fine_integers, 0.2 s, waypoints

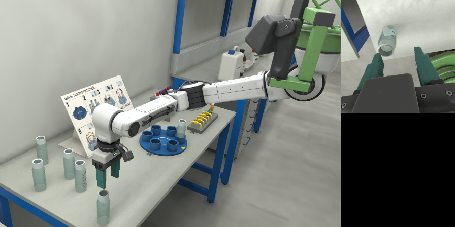R 879 219 965, -1 0 -100, -26 -97 1, 56. Base. Camera 562 937 1583, 17 -89 -42, -97 -23 10
87921,21862,96518,31100,-4107,-95,5645,0,0,0

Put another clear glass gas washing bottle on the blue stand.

88586,24278,95118,31192,-4030,41,5645,33,-19,-4
